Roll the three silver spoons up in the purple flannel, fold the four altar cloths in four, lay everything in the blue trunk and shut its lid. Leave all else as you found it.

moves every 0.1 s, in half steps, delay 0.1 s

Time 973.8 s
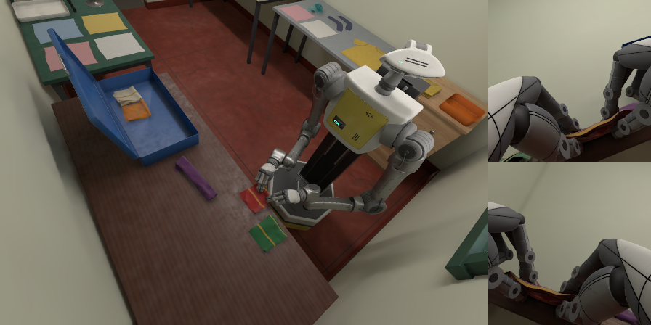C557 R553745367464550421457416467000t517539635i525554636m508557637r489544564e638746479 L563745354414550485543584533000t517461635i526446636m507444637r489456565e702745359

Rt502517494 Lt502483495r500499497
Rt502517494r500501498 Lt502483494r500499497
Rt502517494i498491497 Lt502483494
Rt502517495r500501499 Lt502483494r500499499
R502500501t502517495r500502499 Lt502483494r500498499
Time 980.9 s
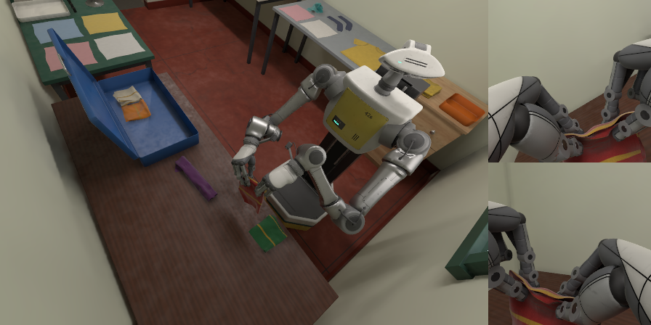C557 R527689347523566429426464443000t516538636i526553635m509554637r489547560e561726455 L538684336467593482573537557000t517461635i526446636m508445636r489453560e630700322

R500494497491494483500t503523492 L497480500490494480500t503478492
R500496497489494481500t503523492 L497480500489494481500t503478492
R500494497489494481500t503523492 L497480500489494481500t503478492
R501494496490494480500t503523492 L497482500489494481500t503478492e469458504
R502494494492494481500t503523492 L498480503491494483500t503478492e472446493
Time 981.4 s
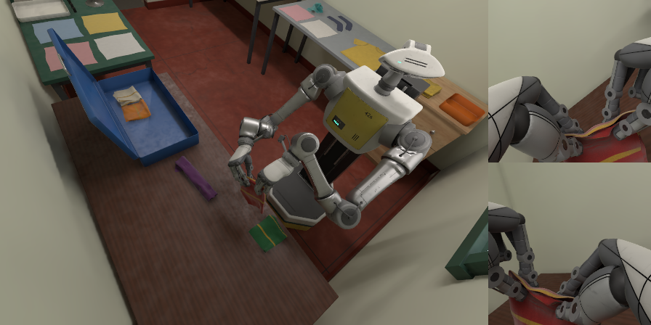C557 R527688345538554425424471441000t516538636i526553635m509554637r489547560e562727455 L537679336485595472576529558000t517460635i527446636m508445636r489453560e621690323

R502494494489496481500t503523492 L496482505492494481500t503478492e485392455
R504494495489496481500t503523492 L497482500490494480500t503478492e491372447
R504494495491496483500t503523492 L501482496491496483500t503478492e494386462
R504496495494498488500t503523492 L501488498496498489500t503478492e495432483
R503498500t503523492 Lt503478492
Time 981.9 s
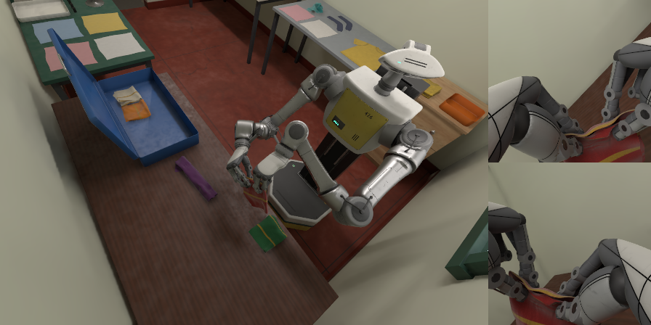C557 R528686344549541423423479440000t516538636i526553635m509554637r489547560e564728453 L537676335502593463577522560000t517460635i526446636m508445636r489453560e618665315

Rt503523492 Lt503478492
Rt503523492 Lt503478492
Rt503523492 Lt503478492
Rt503523492 Lt503478492
Rt503523492 Lt503478492
Rt503523492 Lt503478492
Rt503523492 Lt503478492
Rt502520493i498493497m497492495r500499501 Lt503478492
Rt500506497i500506501m498504498r500498504 Lt503478492
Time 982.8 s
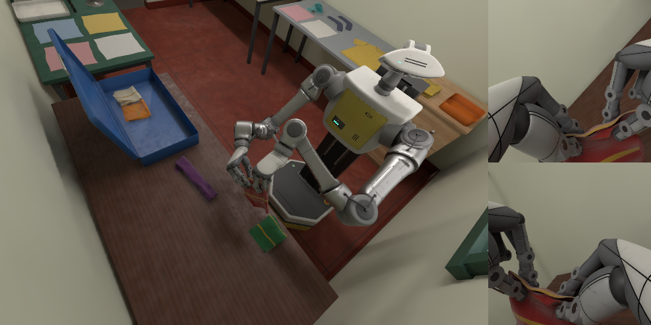C557 R528686344549540423422480440000t516538636i526553635m509554637r489547560e564728453 L537675335503593463577521560000t517460635i526446636m508445636r489453560e618664315

Rt498490499i501519501m499518499r500499506 Lt503478492
Rt497484499i500523501m499520499r500497508 Lt503478492
Rt497483500i500519499m499520500r500498507 Lt503478492
Ri499510499m499510500r500499505 Lt503478492
Ri499503499 Lt503478492
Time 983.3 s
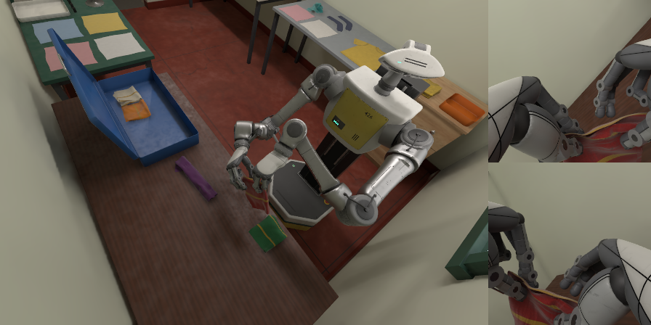C557 R528686344549540423422480440038t514523634i526578636m507578635r489543571e564728453 L537675335503593463577521560000t517460635i526446636m508445636r489453560e618664315

Lt503478492
Lt503478492
Lt503478492
Lt503478492
Lt503478492
Lt503478492
Lt503478492
Lt503478492
R501492506 Lt503478492
R495482516 Lt503478492
R490476523499500502500 Lt503478492
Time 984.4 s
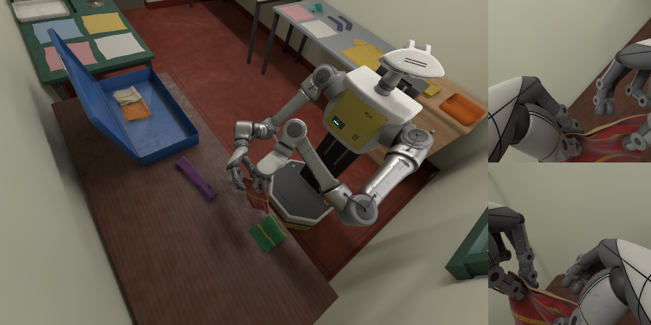C557 R527685344549540423422480440040t514522634i526578635m507579635r489544571e563728454 L537675335503593463577521560000t517460635i526446636m508445636r489453560e618664315

R487476526 Lt503478492
R489480524 Lt503478492
R490484523 Lt503478492
R488488521 Lt503478492
R490492520500498500500 Lt503478492
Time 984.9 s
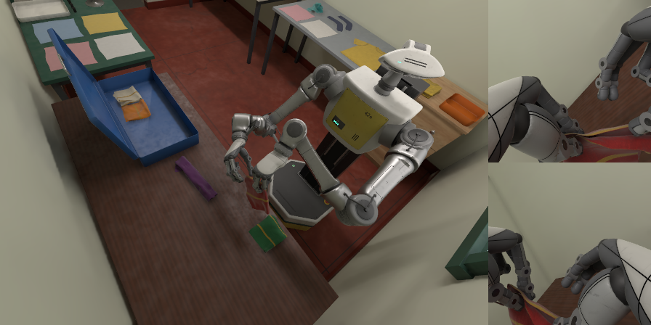C557 R524681351549540422422479441040t514522634i526578635m507579635r489544571e559726458 L537675335503593463577521560000t517460635i526446636m508445636r489453560e618664315

R491494518 Lt503478492
R489496517 Lt503478492
R490498515t500501500m500499500 Lt503478492
R492500514500498500500 Lt503478492
R491504511500496500500t500501500i500499500 Lt503478492
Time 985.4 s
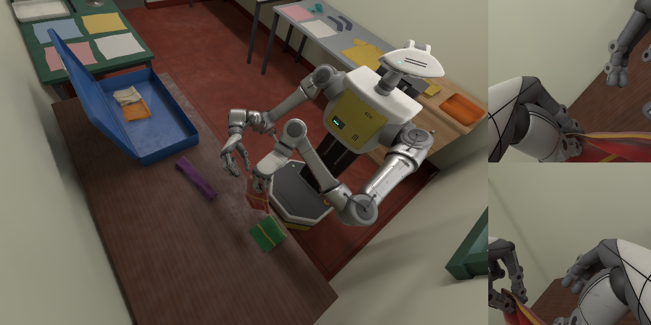C557 R520680355550540423423479440039t514523634i526578635m507579635r489544571e557725461 L537675335503593463577521560000t517460635i526446636m508445636r489453560e618664315

R490510510500494497500t500501500 Lt503478492
R490516510501492493500t500502500m500499500 Lt503478492
R488520509500490490500t500506499i500498499m500497499r500500499 Lt503478492
R487526507499486489500t500501500i500499500m500499500r500499500 Lt503478492
R486534504498484486500t500504500i500498500m500498500r500500499 Lt503478492
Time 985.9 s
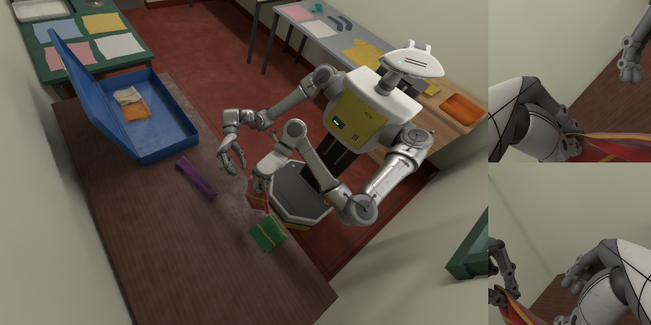C557 R517684357557537427426483434033t515527634i526576635m507576635r489544571e555723464 L537675335503593463577521560000t517460635i526446636m508445636r489453560e618664315

R485540503500482484500t500499501i500501501m500500501r500500501 Lt503478492
R484544500501480483500t500501500i500499500m500499500 Lt503478492
R483546499499478482500t500499500 Lt503478492
R483550499499478482500 Lt503478492
R484554498499476482500i500499500m500499500 Lt503478492
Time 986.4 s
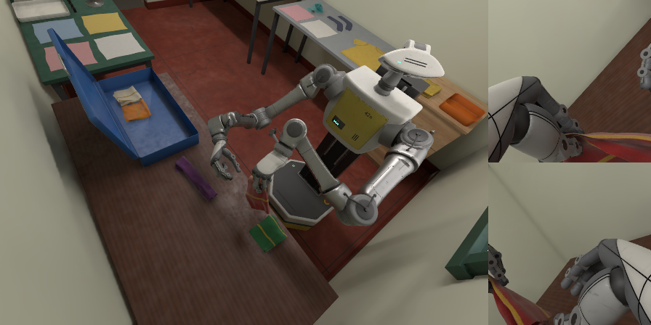C557 R513695358575525438438493422032t515527634i526576635m507576635r489543572e552720463 L537675335503593463577521560000t517460635i526446636m508445636r489453560e618664315

R485558496499476479500 Lt503478492
R491546495498482483500 Lt503478492
R497522498501490493500 Lt503478492
Lt503478492
Lt503478492
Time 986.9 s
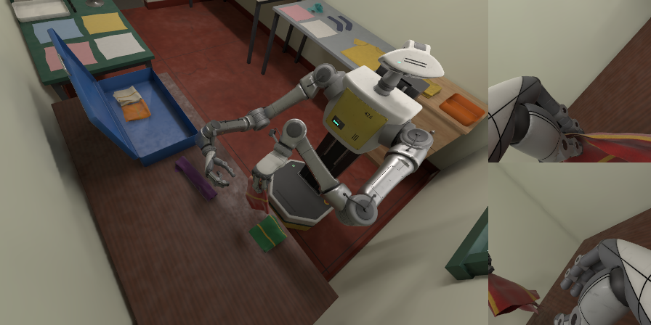C557 R510706358586514451450500413032t515526634i526575635m507575635r489543572e549716458 L537675335503593463577521560000t517460635i526446636m508445636r489453560e618664315

Lt503478492
Lt503478492
L503498500t503478492
R504498498 Lt503478492
Lt503478492
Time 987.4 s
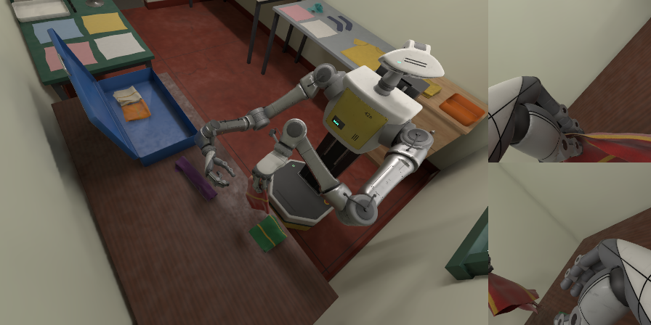C557 R511706358586515451450500413032t515526634i526575635m507575635r489543572e549716458 L537675335503593463577521560000t517460635i526446636m508445636r489453560e618664315

Lt503478492
Lt503478492
Lt503478492
Lt503478492
Lt503478492
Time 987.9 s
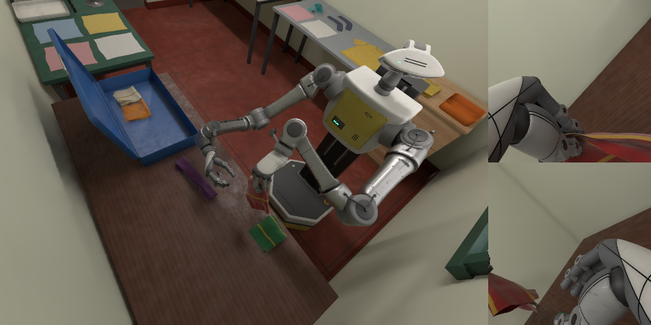C557 R511706358586515451450500413032t515526634i526575635m507575635r489543572e549716458 L537675335503593463577521560000t517460635i526446636m508445636r489453560e618664315

Lt503478492
Lt503478492
Lt503478492
Lt503478492
Lt503478492
Lt503478492
R504498498498502499500 Lt503478492
R507504488497506498500 Lt503478492
R512512479498510496500i500501500m500501500 Lt503478492
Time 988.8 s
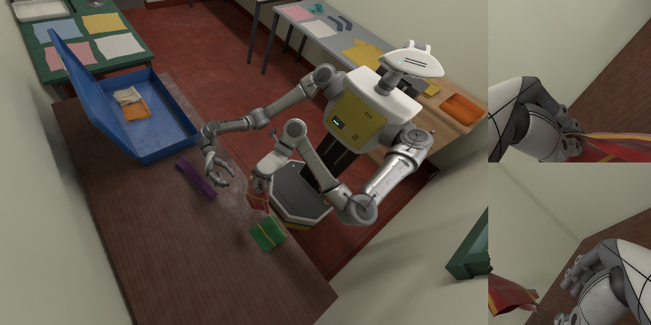C557 R511706358585514450449500414032t515526634i526575635m507575635r489543572e550717458 L537675335503593463577521560000t517460635i526446636m508445636r489453560e618664315

R515514471498512496500 Lt503478492
R515514471497512495500t500499500 Lt503478492
R515514471497514495500 Lt503478492
R515514471497514495500t500499500m500501500 Lt503478492
R517514472495514496500 Lt503478492
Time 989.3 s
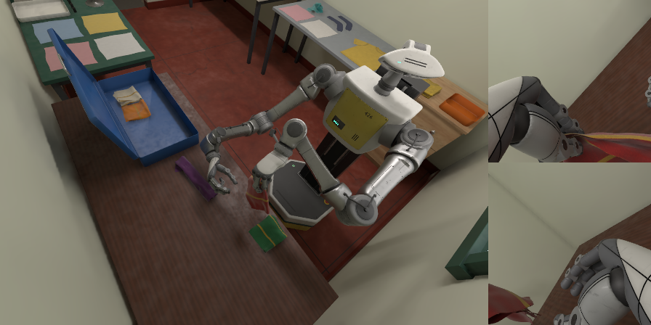C557 R513710350580509440440500420034t514526634i526576635m507576635r489543572e557723456 L537675335503593463577521560000t517460635i526446636m508445636r489453560e618664315

R517514472495512496500t500499500i500501500 Lt503478492
R515514471497512495500 Lt503478492
R514514473497512495500 Lt503478492
R510508485 Lt503478492
R505500494500504500500 Lt503478492
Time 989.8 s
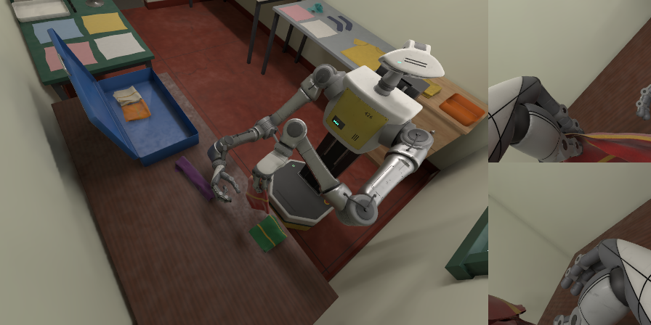C557 R516714342573503432432500426035t514525634i526577635m507576635r489543572e563727453 L537675335503593463577521560000t517460635i526446636m508445636r489453560e618664315

Lt503478492
Lt503478492
Lt503478492
Lt503478492
R504496495t500498500i500502500m500502500 Lt503478492
R506492482e484488498 Lt503478492
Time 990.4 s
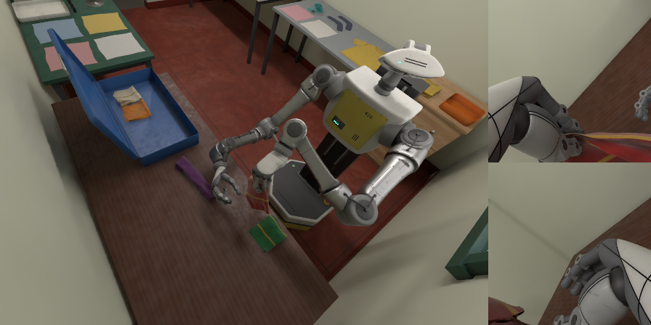C557 R516714342573503431431500427036t514524634i526577635m507577635r489543572e563727452 L537675335503593463577521560000t517460635i526446636m508445636r489453560e618664315

R508490473t499497500i500503500m500503500e478484495 Lt503478492
R509490472t499497500i500503500m500503500e484484488 Lt503478492
R510492475m500503500e495488481 Lt503478492
R511490476t499497500i500503500m500503500e497490478 Lt503478492
R511490476e496492482 Lt503478492
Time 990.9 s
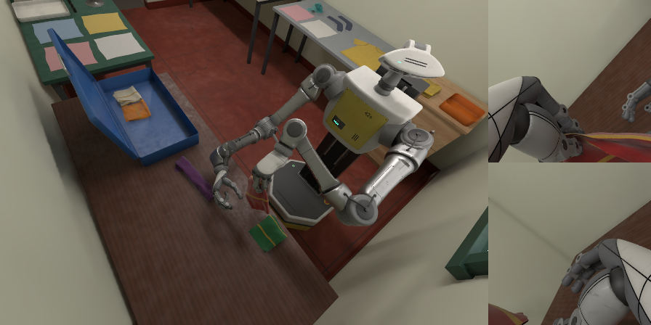C557 R518712335573503432432500427045t514521634i526581635m507582635r489543572e561725450 L537675335503593463577521560000t517460635i526446636m508445636r489453560e618664315

R513490477t499496500i500504500m500504500e493492487 Lt503478492
R515492481i500502500m500502500e493492489 Lt503478492
R516490482t499497500i500503500m500503500 Lt503478492
R516490482 Lt503478492
R518490484e496494492 Lt503478492
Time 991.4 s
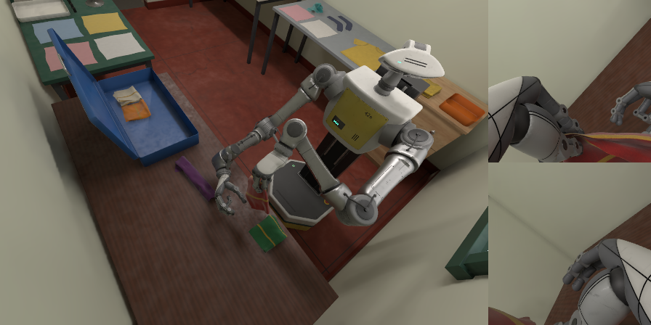C557 R521710329573503432432500427053t513516634i526586635m507586635r489543572e561724448 L537675335503593463577521560000t517460635i526446636m508445636r489453560e618664315

R518492486e492494497 Lt503478492
R516494490 Lt503478492
R514494496 Lt503478492
R512494501 Lt503478492
R512494507 Lt503478492
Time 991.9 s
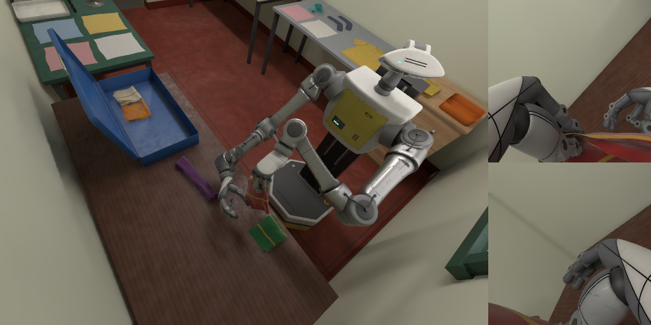C557 R525709327573504431431500427054t513516634i526586635m507586635r489543572e561724448 L537675335503593463577521560000t517460635i526446636m508445636r489453560e618664315

R514494511 Lt503478492
R516494512 Lt503478492
R516494512 Lt503478492
R516492512 Lt503478492
R515492510 Lt503478492
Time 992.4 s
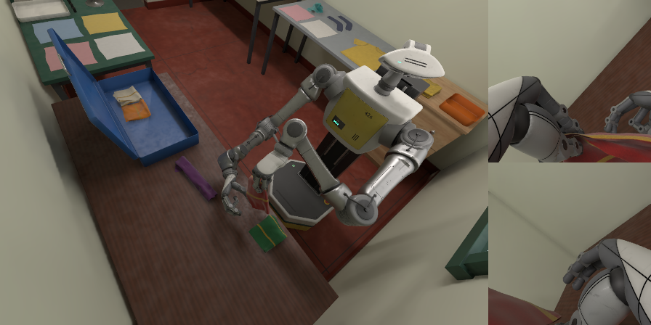C557 R528708330573504431431500427054t513516634i526586635m507586635r489543572e562726451 L537675335503593463577521560000t517460635i526446636m508445636r489453560e618664315

R514492508 Lt503478492
R513492510 Lt503478492
R513488510 Lt503478492
R513488510 Lt503478492
R511488509 Lt503478492
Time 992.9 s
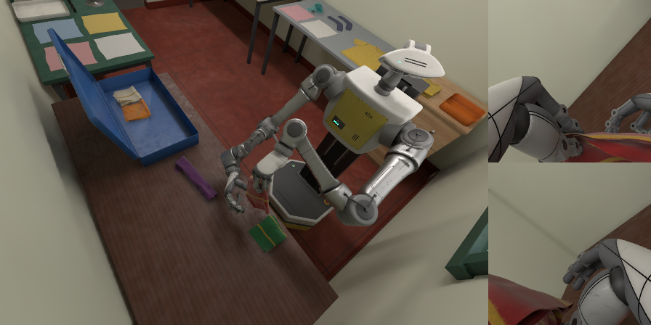C557 R531705332573503431431500427054t513516634i526586635m507586635r489543572e564728454 L537675335503593463577521560000t517460635i526446636m508445636r489453560e618664315

R511488509 Lt503478492
R511488509 Lt503478492
R513488510 Lt503478492
R513488510 Lt503478492
R511488509 Lt503478492
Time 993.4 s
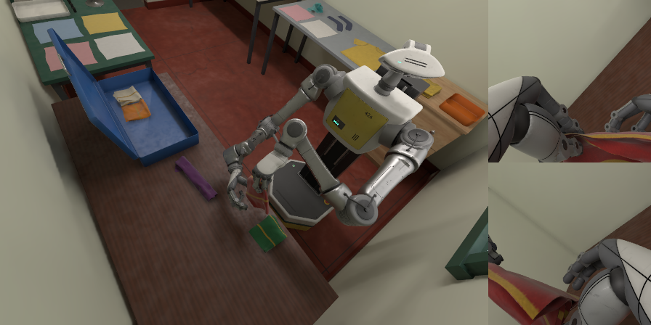C557 R533703334573504431431500427054t513516634i526586635m507586635r489543572e565729456 L537675335503593463577521560000t517460635i526446636m508445636r489453560e618664315

R508490506 Lt503478492
Lt503478492
Lt503478492
Lt503478492
Lt503478492
Lt503478492
Lt503478492
Lt503478492
Lt503478492
Lt503478492
Lt503478492
R504494501498500499500 Lt503478492
R503490502495500493500 Lt503478492
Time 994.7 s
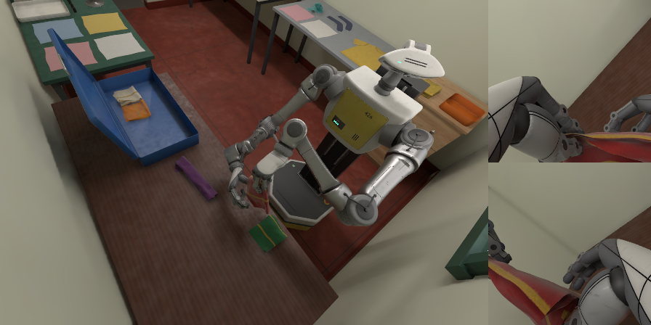C557 R534702335573503431431500427054t513516634i526586635m507586635r489543572e565729457 L537675335503593463577521560000t517460635i526446636m508445636r489453560e618664315

R502488501492500491500 Lt503478492
R502488501492500491500 Lt503478492
R503486500492500491500 Lt503478492
R503486500492500491500 Lt503478492
R503484500491500493500i500499500m500499500 Lt503478492
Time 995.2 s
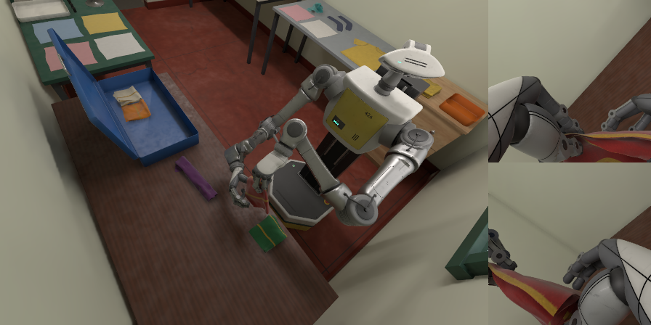C557 R534699335573493432431500427054t513516634i526586635m507586635r489543572e567730455 L537675335503593463577521560000t517460635i526446636m508445636r489453560e618664315

R502486501491500493500e496498499 Lt503478492
R503486500492500491500t500501500e493496502 Lt503478492
R503486500492500491500i500499500m500499500e498498496 Lt503478492
R501486498493500492500t500502500e502500491 Lt503478492
R501486498493500492500t500507499i500496500m500496499r500500498e498498493 Lt503478492
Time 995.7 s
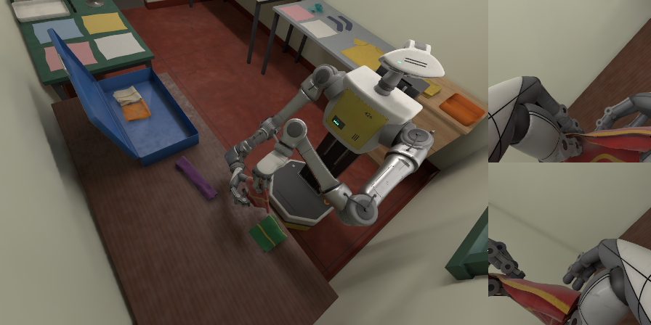C557 R534695335572482433432500427052t513516634i526585635m507585635r489543572e567731455 L537675335503593463577521560000t517460635i526446636m508445636r489453560e618664315

R501488498493500492500t500502500i500499500m500499500r500500499e495496496 Lt503478492
Lt503478492
Rt500498500r500500501 Lt503478492
Lt503478492
Rt500499500 Lt503478492
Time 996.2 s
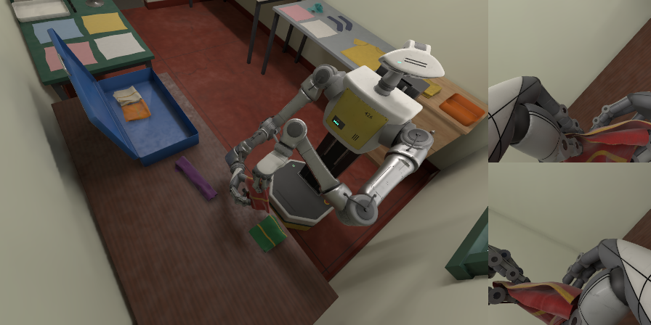C557 R534693335571477433432500427049t513519634i526584635m507584635r489543571e567730455 L537675335503593463577521560000t517460635i526446636m508445636r489453560e618664315

Lt503478492
Lt503478492
Lt503478492
Lt503478492
R502496501t501504500i500496500m500496500 Lt503478492
R500496503500500503500t501507500i500493500m500493500 Lt503478492
R502496504t502510500i500490500m500490500 Lt503478492
Lt503478492
R505498504t501503500i500495500m500495500 Lt503478492
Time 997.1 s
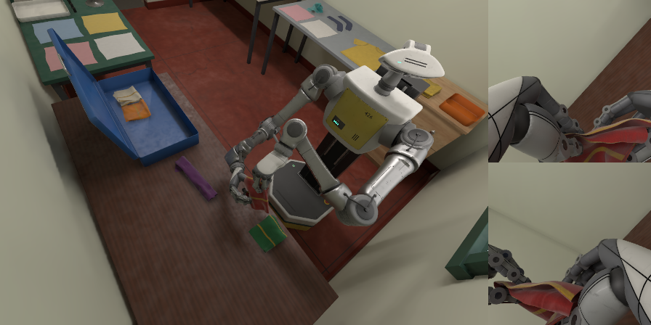C557 R534693335571478433432500427031t515527634i526574635m507574635r489544571e567730456 L537675335503593463577521560000t517460635i526446636m508445636r489453560e618664315

R506498505t500503500i500495500m500495500 Lt503478492
Rt500503500i500495500m500495500 Lt503478492
Rt501504500i500495500m500495500 Lt503478492
Rt501504500i500495500m500495500 Lt503478492
Rt501504500i500495500m500495500 Lt503478492
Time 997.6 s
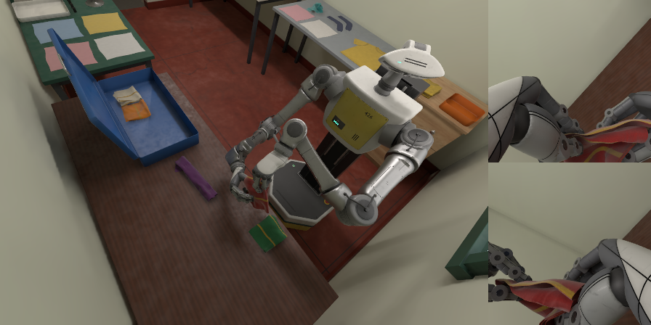C557 R534693336571478433432500427019t515531634i526567636m507567636r489544571e567731456 L537675335503593463577521560000t517460635i526446636m508445636r489453560e618664315

Rt501504500i500495500m500495500 Lt503478492
Rt501504500i500495500m500495500 Lt503478492
R503496502t501504500i500496500 Lt503478492
Rt501504500 Lt503478492
Rt501504500 Lt503478492
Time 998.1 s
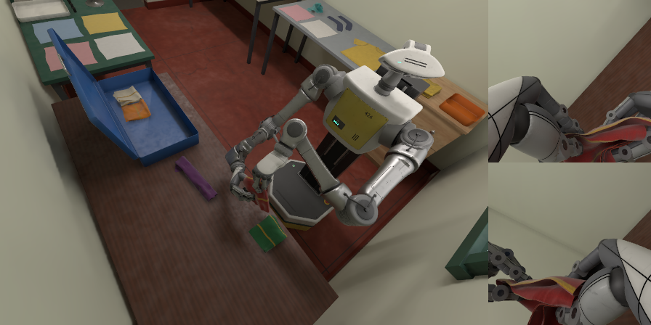C557 R534693336571478433432500427007t516537634i526561636m507561636r489544571e567731456 L537675335503593463577521560000t517460635i526446636m508445636r489453560e618664315

Rt500501500i500498500m500498500 Lt503478492
Rt500502499i499497499m500497499r500500498 Lt503478492
Rt500503499i499496499m500497499r500500497 Lt503478492
Lt503478492
Rr500500498 Lt503478492
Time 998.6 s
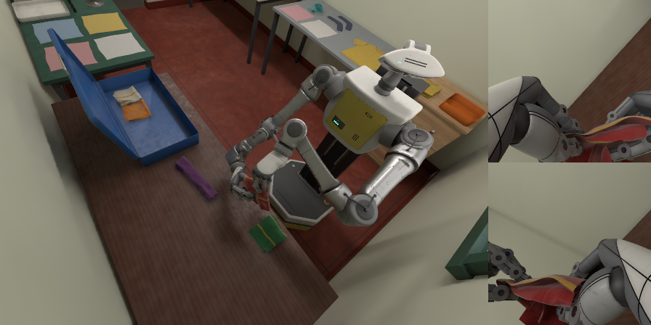C557 R534693336571478433432500427002t517539634i525558635m507558635r489544569e567731456 L537675335503593463577521560000t517460635i526446636m508445636r489453560e618664315

Lt503478492
Lt503478492
Lt503478492
Lt503478492
Lt503478492
Lt503478492
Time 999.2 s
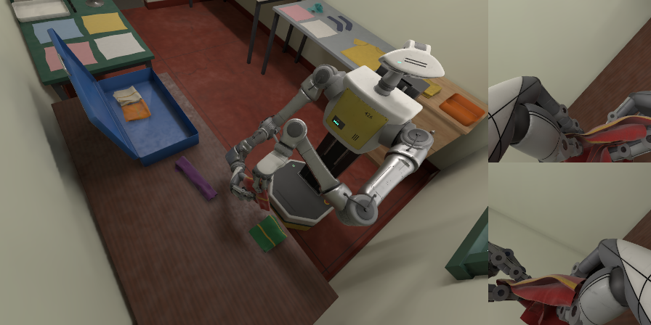C557 R534693336571478433432500427002t517539634i525557635m507558635r489544568e567731456 L537675335503593463577521560000t517460635i526446636m508445636r489453560e618664315

Lt503478492
Lt503478492
Lt503478492
Lt503478492
Lt503478492
R502502501 Lt503478492
R502506501 Lt503478492
R503508500502500501500 Lt503478492
R503506500 Lt503478492
R502506501502500501500 Lt503478492
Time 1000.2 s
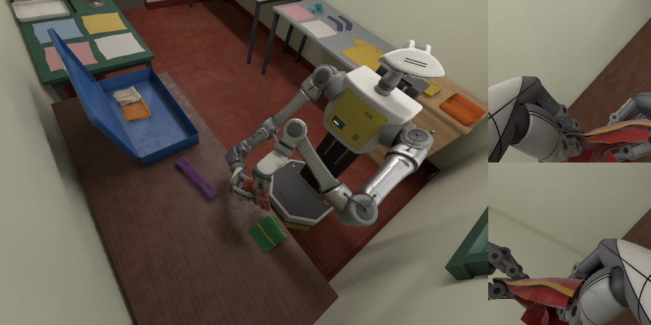C557 R534695336571479433432500427002t517539634i525557635m507558635r489544568e567731456 L537675335503593463577521560000t517460635i526446636m508445636r489453560e618664315

R502508501502500501500m500499500 Lt503478492
R502510501 Lt503478492
R503508500502500504500 Lt503478492
R503508500 Lt503478492
R503508500 Lt503478492
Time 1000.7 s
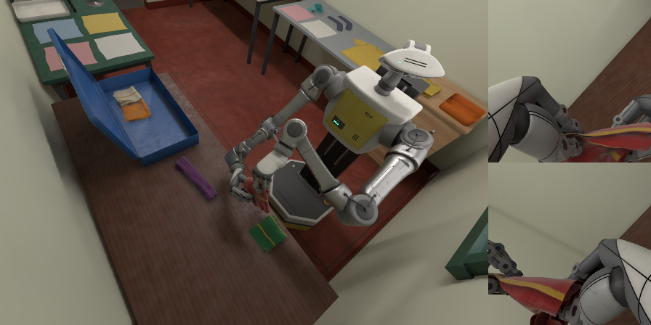C557 R534697336572481433432499427001t517540634i525557635m507557635r489544568e567731457 L537675335503593463577521560000t517460635i526446636m508445636r489453560e618664315

R502508501502500501500m500499500 Lt503478492
R502506501 Lt503478492
R503508502503500502500 Lt503478492
R504508501 Lt503478492
R503508500 Lt503478492
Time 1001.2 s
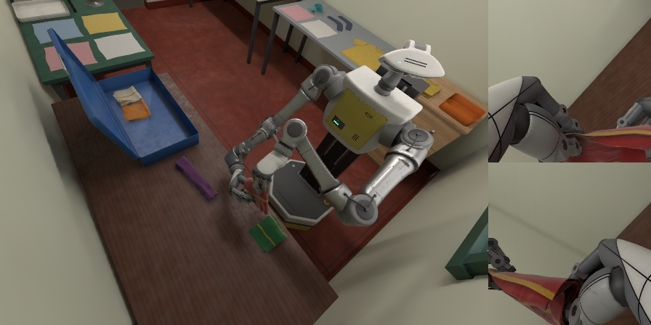C557 R534700336572483433432500427000t517541634i525556635m507556635r489544568e567731457 L537675335503593463577521560000t517460635i526446636m508445636r489453560e618664315

R503508500502500501500t500499500 Lt503478492
R502508501r500500501 Lt503478492
R502508501503500502500 Lt503478492
R502508501 Lt503478492
R502506501500500503500t500501500 Lt503478492
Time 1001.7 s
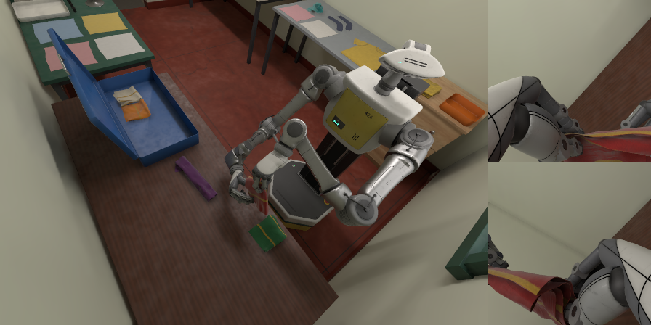C557 R534703336572485432432500427000t517540634i525556635m507556635r489544569e567731458 L537675335503593463577521560000t517460635i526446636m508445636r489453560e618664315

R503506500500500503500 Lt503478492
R503508500r500500499 Lt503478492
R503508500503500502500 Lt503478492
R502508501 Lt503478492
R502506501 Lt503478492
